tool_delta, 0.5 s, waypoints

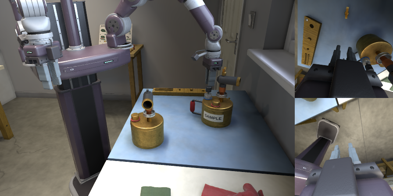R -310 213 606, 0 100 -1, -32 -1 -95, 30. L 277 359 916, -2 100 0, 12 0 -99, 24. Base. Camera 486, -2 42 91, 100 5 0

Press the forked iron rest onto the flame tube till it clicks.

R500500500500500500500 L602497570500501496500 B500500500
